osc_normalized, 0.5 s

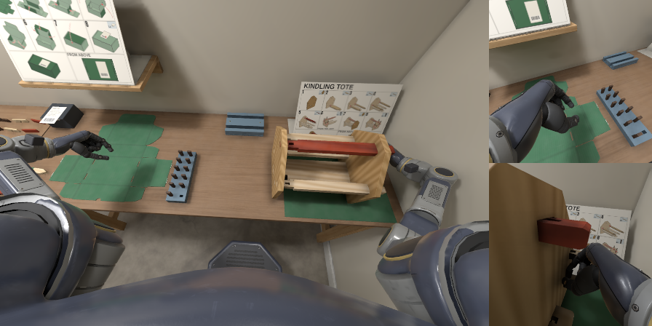R 527 -451 986, 28 59 -76, 94 -1 34, 5, tips 16 32 124, 15 62 126, 7 42 68, -10 40 61, -22 40 57. L 415 515 1071, 0 -50 -87, -100 0 0, 9, tips 15 -30 125, 15 -63 126, 6 -44 75, -10 -40 66, -22 -39 60. Base. Head 4 60. Camera 99 5 1604, 50 3 -87, 6 -100 0

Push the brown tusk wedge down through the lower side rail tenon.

[0.000, 0.000, 0.000, 0.000, 0.000, 0.000, 0.89, 0.000, 0.000, 0.000, 0.000, 0.000, 0.000, 0.000, -0.002, 0.011, 0.000, 0.006, 0.004, 0.000, 0.000, 0.000, 0.001, 0.002, -0.001, 0.000, 0.000, 0.000, 0.82, 0.000, 0.000, 0.000, 0.000, 0.000, 0.000, 0.000, 0.000, 0.000, 0.000, 0.000, 0.000, 0.000, 0.000, 0.000, 0.000, 0.000, 0.000, 0.000, 0.000]
